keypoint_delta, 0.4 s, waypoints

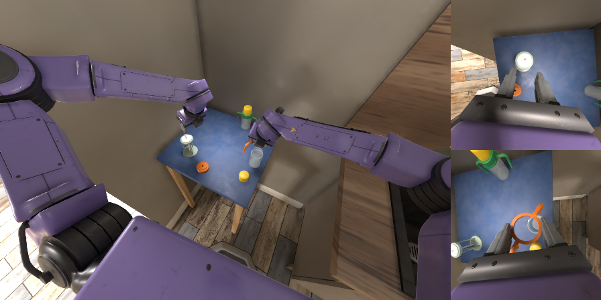R 138 472 418, 3 87 49, 92 18 -36, 60. L -149 430 459, -32 89 32, 72 1 70, 40. Base. Head 22 52. Camera 649, 0 79 61, 100 0 0

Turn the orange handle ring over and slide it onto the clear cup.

R498554510530518481526492488 L494541482481466542474466551 B500500500
